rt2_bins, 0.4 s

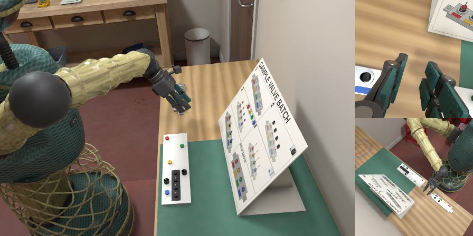R 654 52 85, 53 6 -85, 10 -99 -1, 31. Base. Camera 839 -838 766, -18 75 -64, 98 15 -10

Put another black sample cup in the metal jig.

0 140 54 127 129 128 82 184 128 128 128
